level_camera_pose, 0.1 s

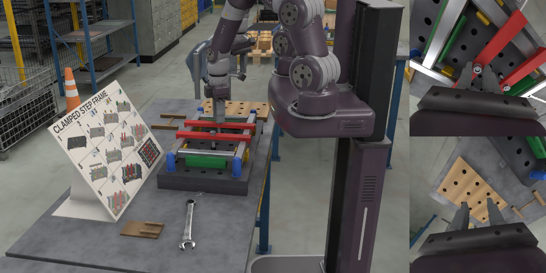R 119 464 1686, 0 100 0, -76 0 -65, 42. L 30 538 1374, 0 100 0, 26 0 -97, 27. Base. Camera 643, -1 40 91, 100 3 0
R530616672500600500424500435042 L508635594500600500526500403027 B500500500

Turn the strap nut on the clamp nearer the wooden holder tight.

L508635594499600500566500425027
